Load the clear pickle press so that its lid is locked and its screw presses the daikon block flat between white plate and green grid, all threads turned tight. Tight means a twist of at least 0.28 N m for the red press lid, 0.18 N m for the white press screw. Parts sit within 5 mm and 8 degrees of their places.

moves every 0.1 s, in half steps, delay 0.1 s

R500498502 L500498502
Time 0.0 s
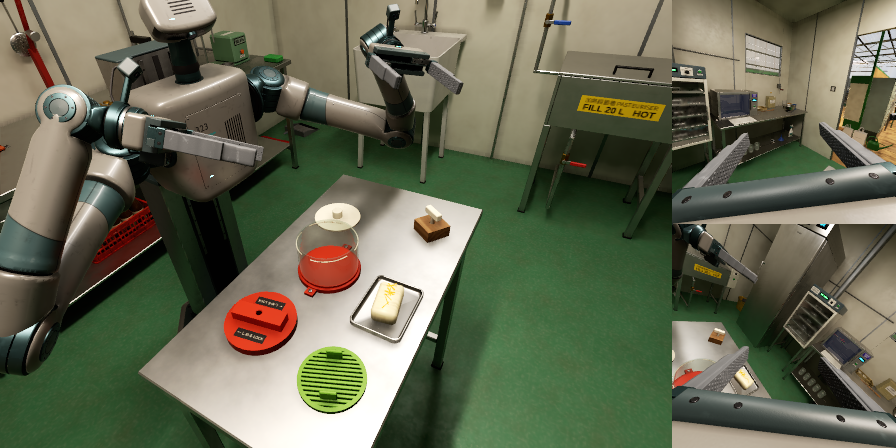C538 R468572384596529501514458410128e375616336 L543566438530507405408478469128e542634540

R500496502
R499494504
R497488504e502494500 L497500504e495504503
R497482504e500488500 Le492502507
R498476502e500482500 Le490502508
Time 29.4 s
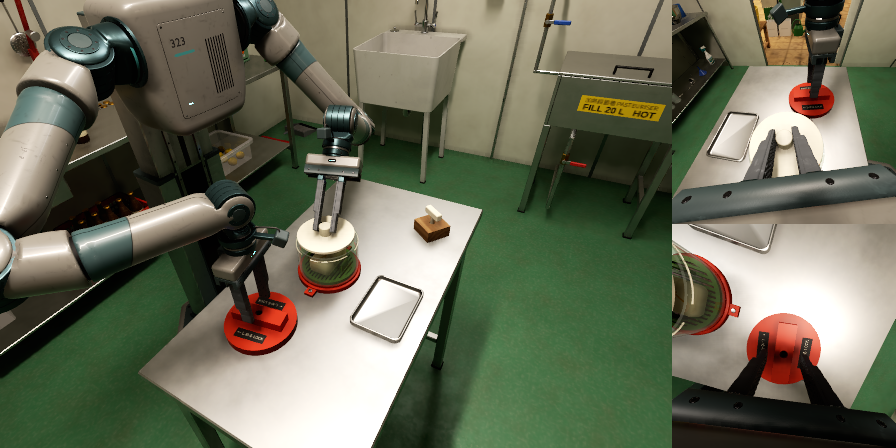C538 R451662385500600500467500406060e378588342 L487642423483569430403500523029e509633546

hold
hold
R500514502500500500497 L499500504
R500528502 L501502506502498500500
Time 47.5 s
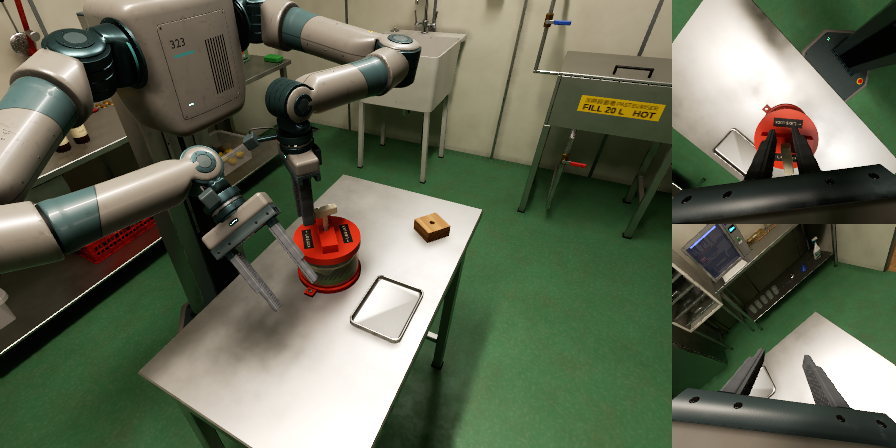C538 R478628363559567455419551470070e376574338 L477631421501600500460500592026e531567487

L494498560
L516498573
L538498573
L557498559
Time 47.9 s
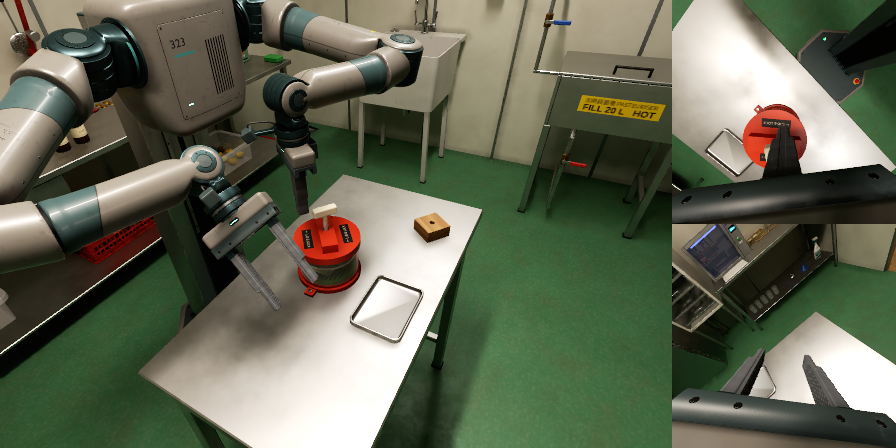C538 R479628363559567455419551470070e376574338 L477631431501600500460500592000e534567493

L570498539
L577498514
L579498494
L573498472
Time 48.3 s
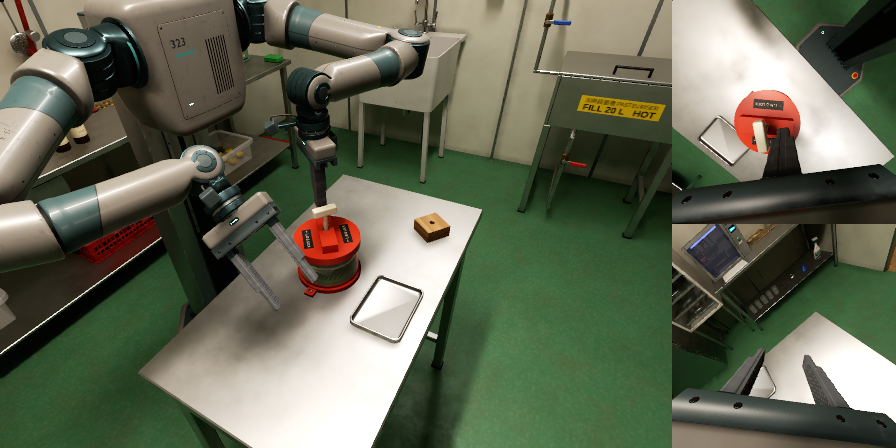C538 R479628363559567455419551470070e376574338 L489631435501600500460500592000e539566502

L562498456
L541500441
L519500430
L490502429
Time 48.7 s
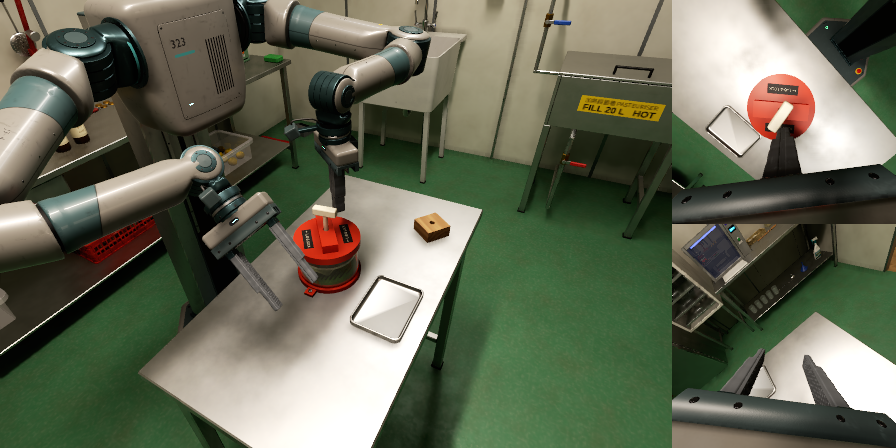C538 R479628363559567455419551470070e376574338 L497632427500600501460499592000e538565500

L464502435
L442502453
L427502477
L423502504
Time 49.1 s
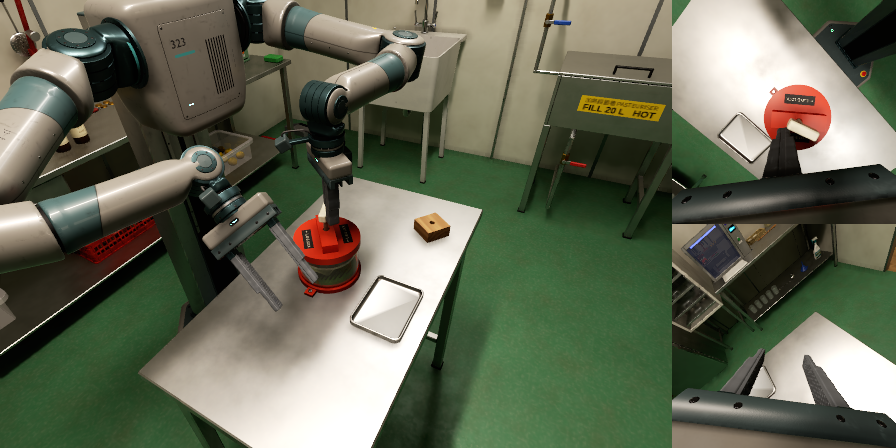C538 R479628363559567455419551470070e376574338 L490632417501600501460500592000e533566490

L428502530
L444502554
L465500570
L492500578
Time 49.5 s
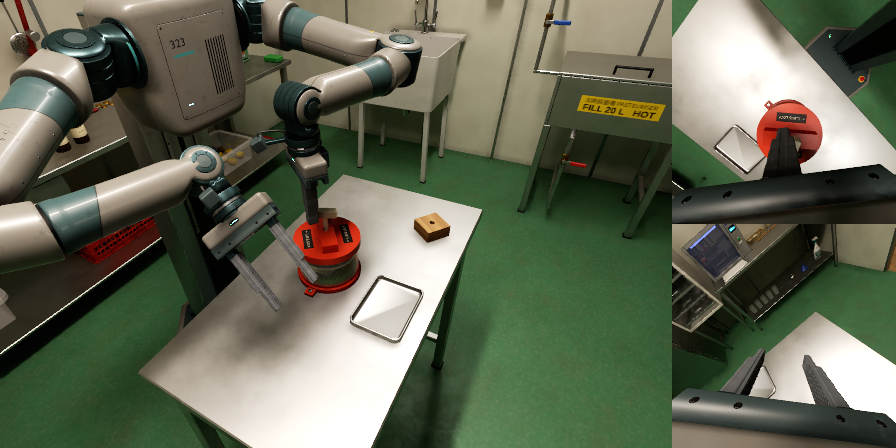C538 R479628363559567455419551470070e376574338 L480633423501600500460500592000e533567489

L519500577
L544502562
L562502546
L572502519
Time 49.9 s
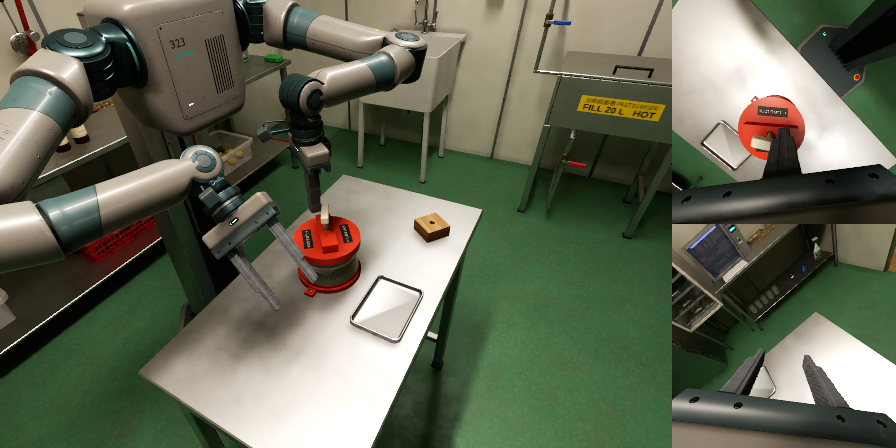C538 R479628363559567455419551470070e376574338 L483633433501600500460501592000e536568497

L575500493
L564500466
L548500445
L524500432
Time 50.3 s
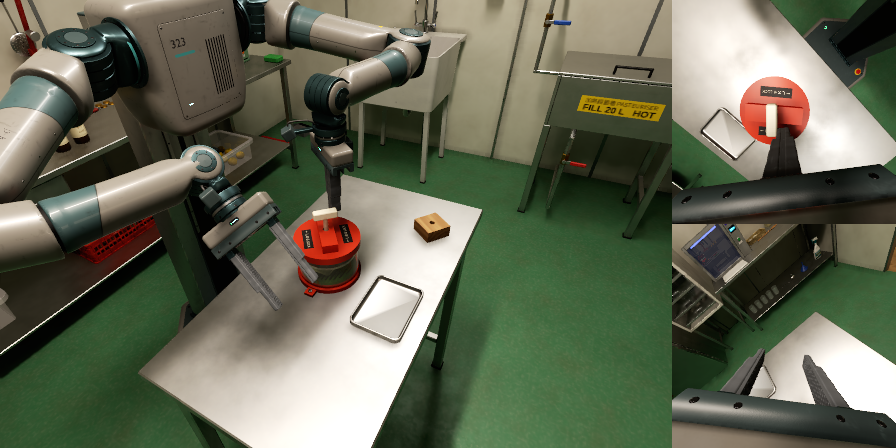C538 R479628363559567455419551470070e376574338 L495634430500600501460500592000e539567503

L499500426
L471502435
L447502448
L430502471
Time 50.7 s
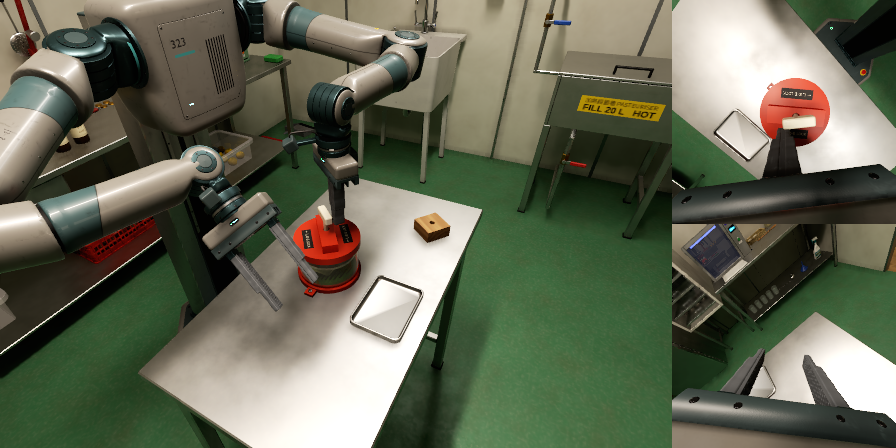C538 R479628363559567455419551470070e376574338 L493634419501600501460499592000e534567493

L424502494
L428502524
L439502547
L459502567
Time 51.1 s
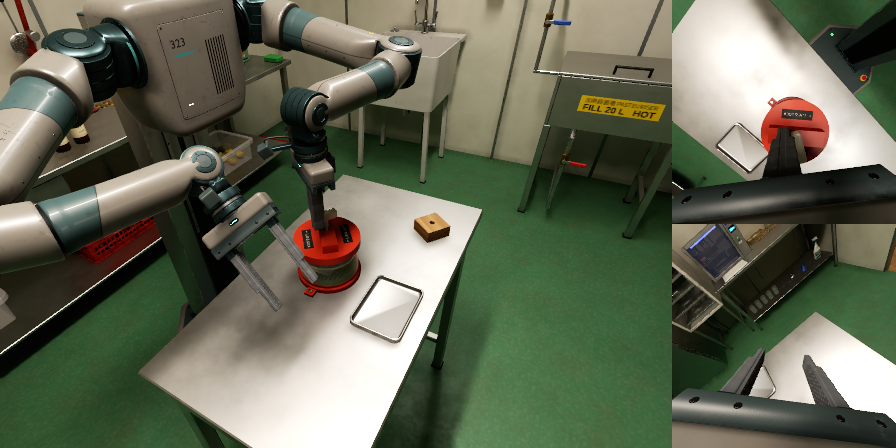C538 R479628363559567455419551470070e376574338 L482635420501600500460500592000e532568488

L484502578
L510502578
L537500569
L557500549
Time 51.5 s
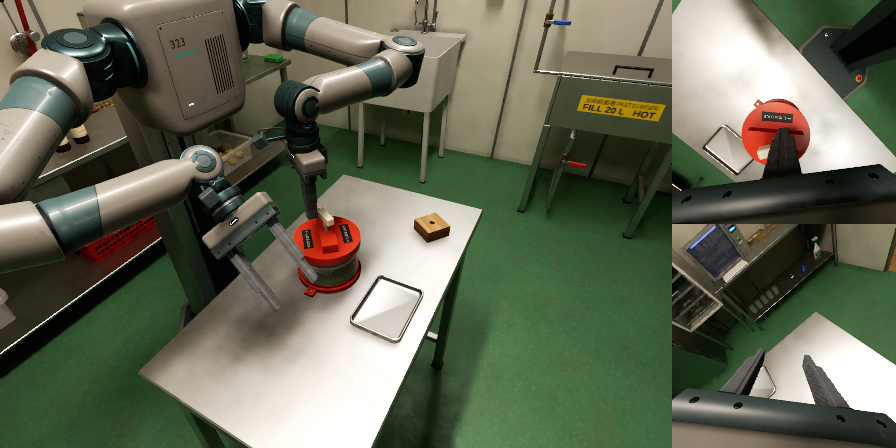C538 R478628363559567455419551470070e376574338 L482635431501600500460501592000e536569496

L570500527
L569502502
L559502484
L542500474
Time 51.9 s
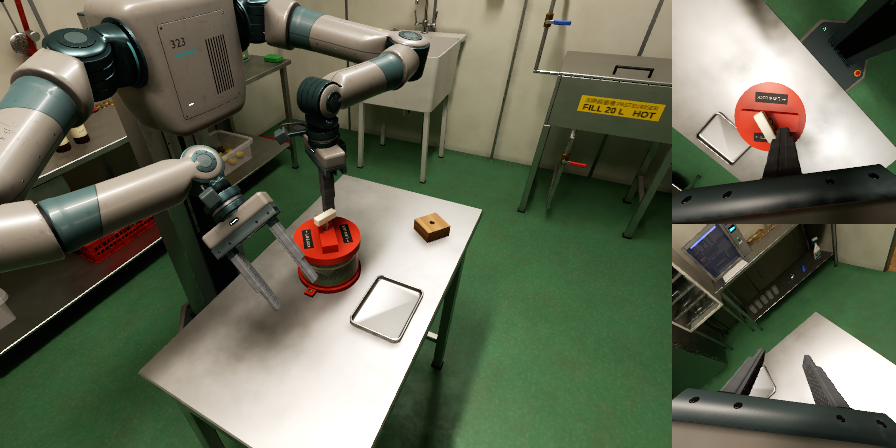C538 R479628363559567455419551470070e376574338 L491636434500600500460500592000e539569503

L528498473
L515498479
hold
hold
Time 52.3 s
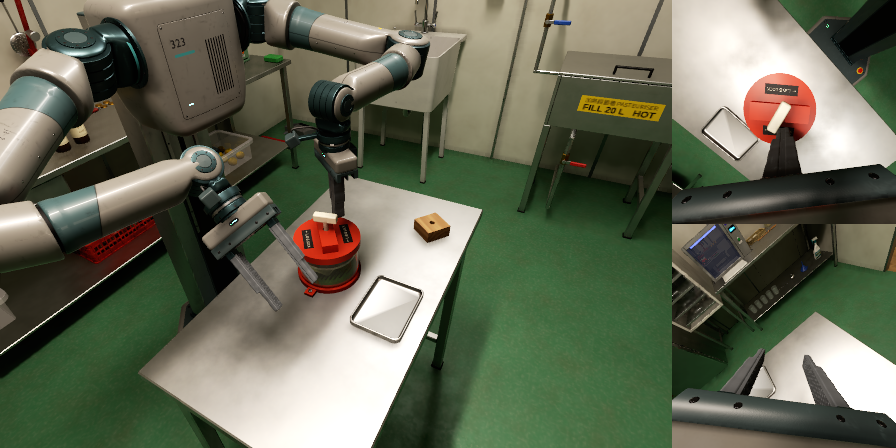C538 R479628363559567455419551470070e376574338 L496636429501600501460500592000e539568502

hold
L500498502
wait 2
L500498500
hold
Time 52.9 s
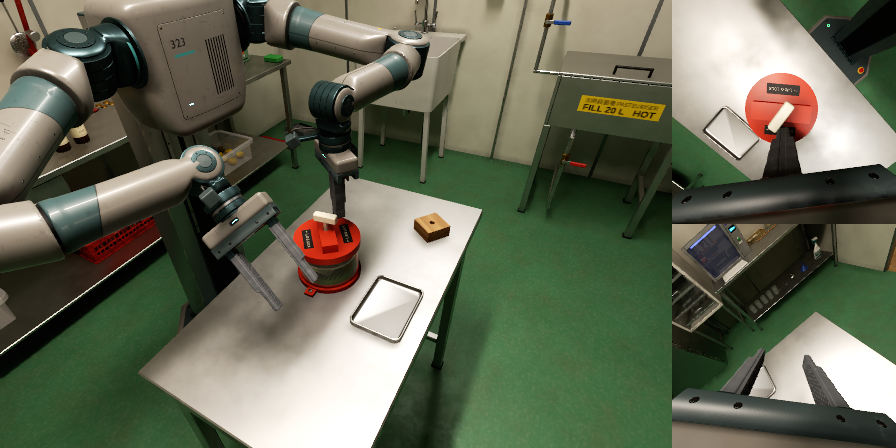C538 R479628363559567455419551470070e376574338 L496636429501600500460500592000e539568502

hold
hold
hold
L504498491
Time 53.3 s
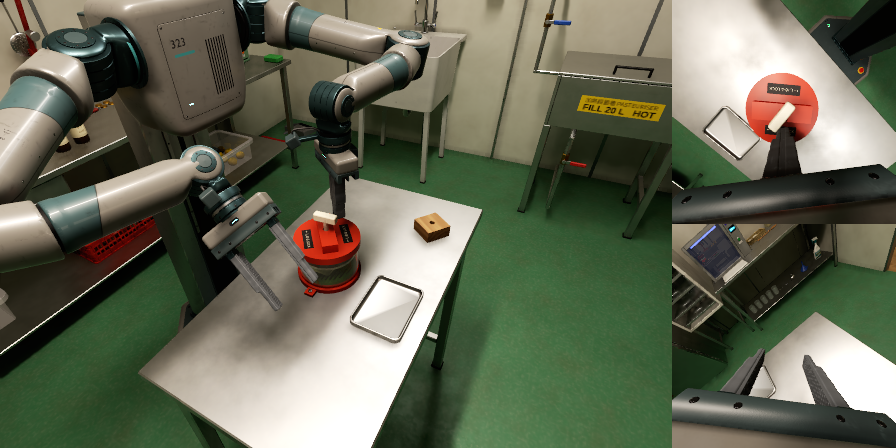C538 R479628363559567455419551470070e376574338 L496636429501600500460500592000e539568502

L506498479498500502500
L500498459
L489498445
L469500444
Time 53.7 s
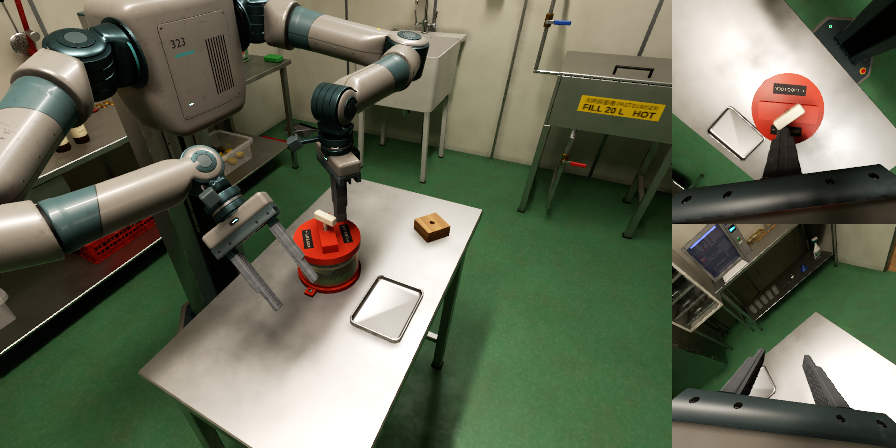C538 R479628363559567455419551470070e376574338 L496636424500600500460500592000e537568498

L451500451
L434502472
L428502493
L430502520
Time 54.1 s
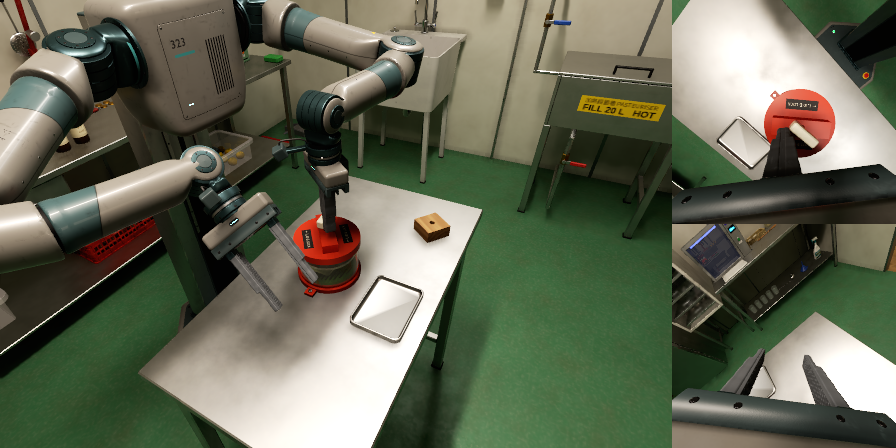C538 R478628363559567455419551470070e376574338 L488636417500600500460500592000e532569490

L438500542
L456500562
L477502573
L503502574
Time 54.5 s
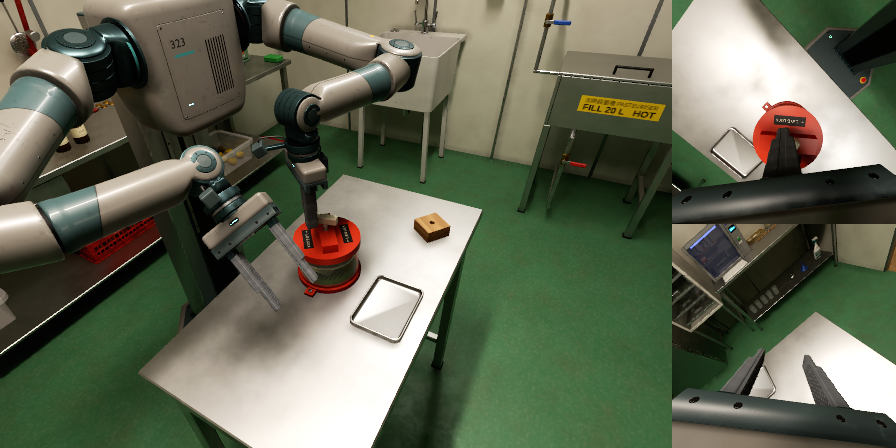C538 R479628363559567455419551470070e376574338 L480637424500600499460501592000e533570491

L524502570
L547502557
L561502539
L570502515
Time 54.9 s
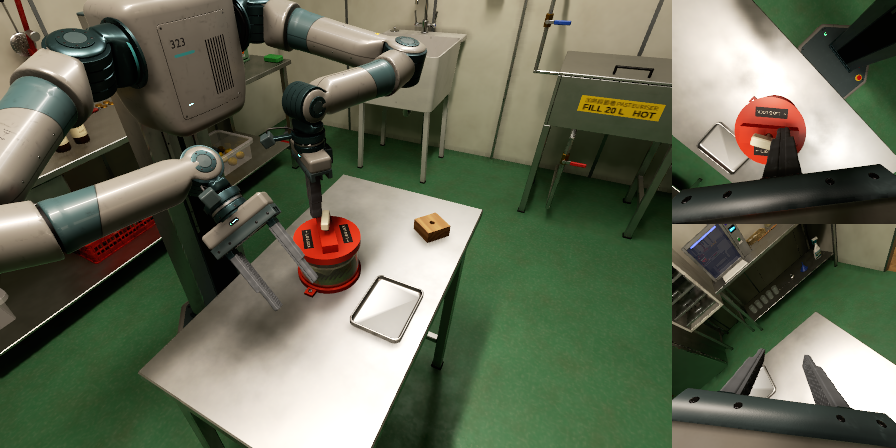C538 R479628363559567455419551470070e376574338 L485637434500600499460501592000e538571501

L571502492
L562500468
L547500449
L524500435
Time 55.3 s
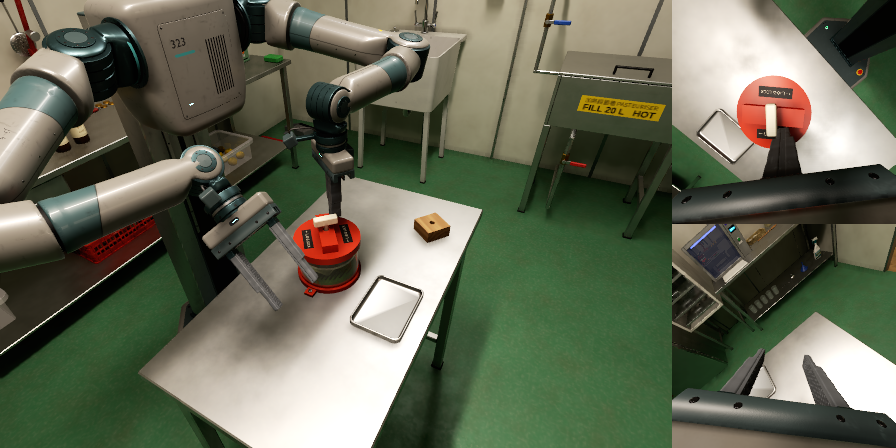C538 R479628363559567455419551470070e376574338 L495638432500600500460500592000e539570504

L502500431
L477502436
L456500446
L446500466
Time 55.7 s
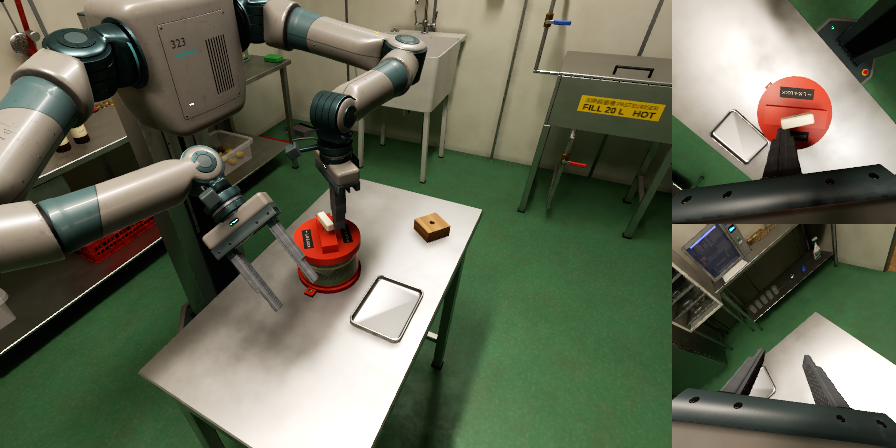C538 R479628363559567455419551470070e376574338 L494638420500600500460500592000e535569494

L444500484
L453500498
L464498507
L478488510
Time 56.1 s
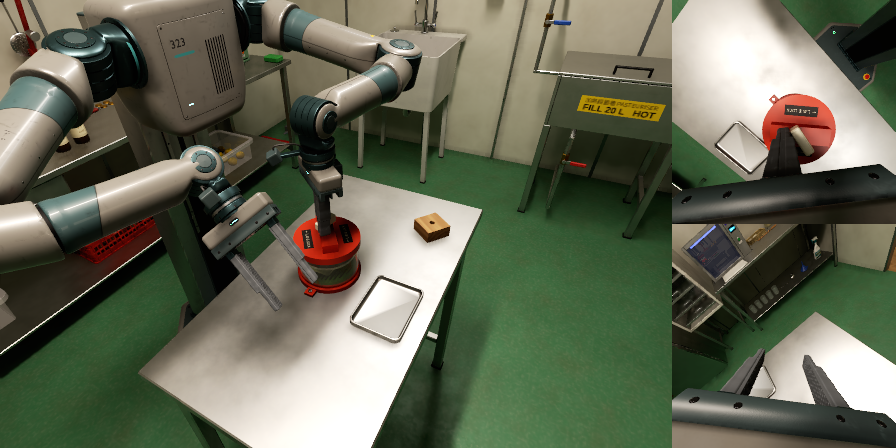C538 R479628363559567455419551470070e376574338 L486638417500600500460500592000e532570490

L488476508
L495462505
L499458506
L503464513
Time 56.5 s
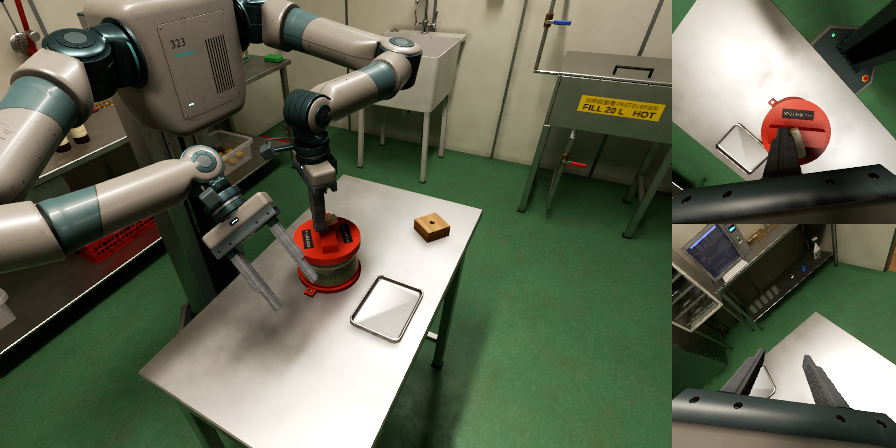C538 R479628363559567455419551470070e376574338 L485634418500600499460501592000e532568489

L509476524500502500540
L513490533
L516500540
L515506538
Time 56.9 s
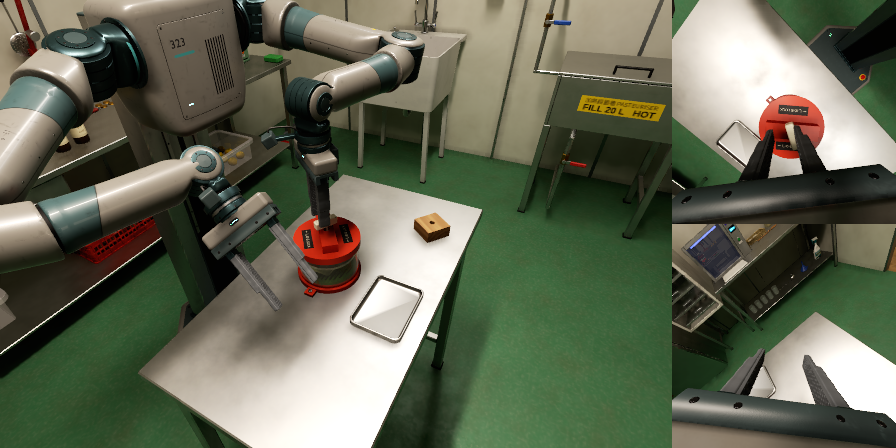C538 R479628363559567455419551470070e376574338 L487631422500600499461501592040e535566493

L510506531
L506504520
hold
hold
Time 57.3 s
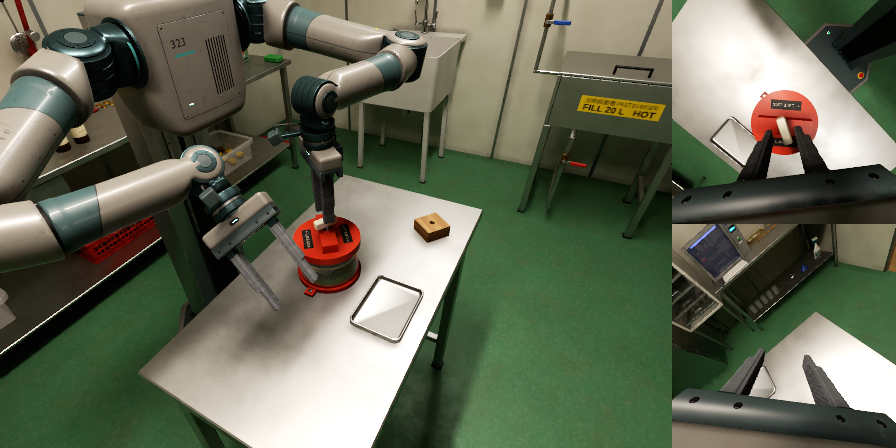C538 R479628363559567455419551470070e376574338 L488632426500600499461501592040e536567496

hold
L499502504
L499508504500498500497
L499516504500486500500
L500520502502474500496
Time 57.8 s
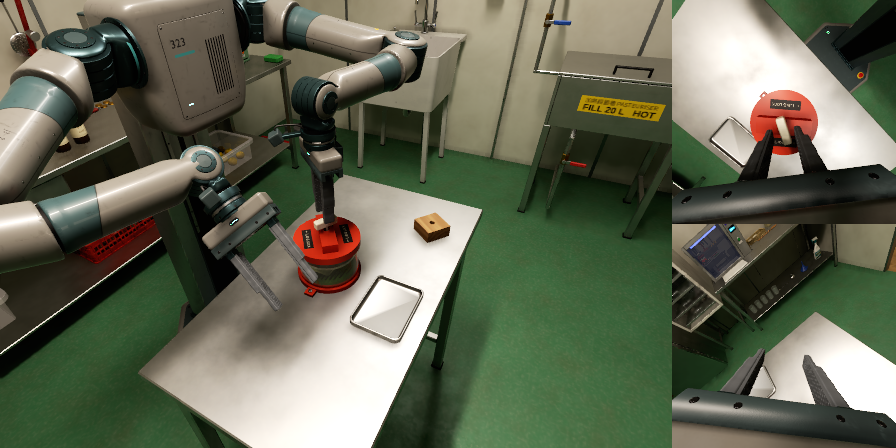C538 R479628363559567455419551470070e376574338 L488633426500600500460500592037e536568496

L500524502502472500500
L500524502500478500497
L499522504
L499516504
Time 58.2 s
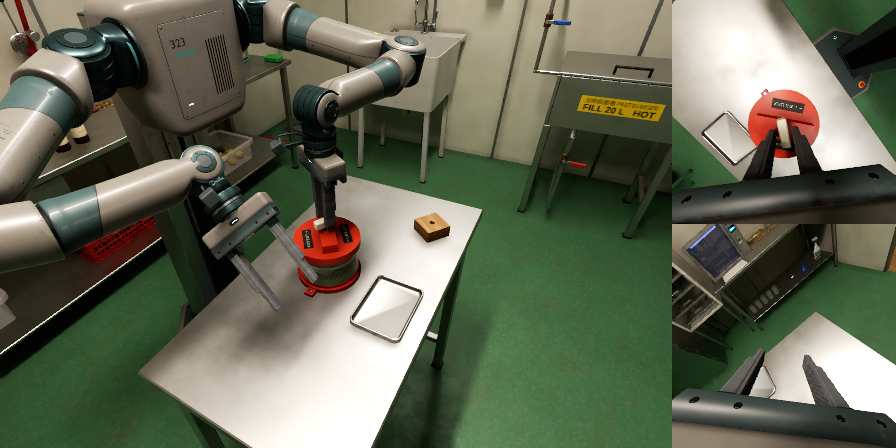C538 R479628363559567455419551470070e376574338 L488637426500600500448499586030e535571496

hold
hold
hold
L500500502500500500480
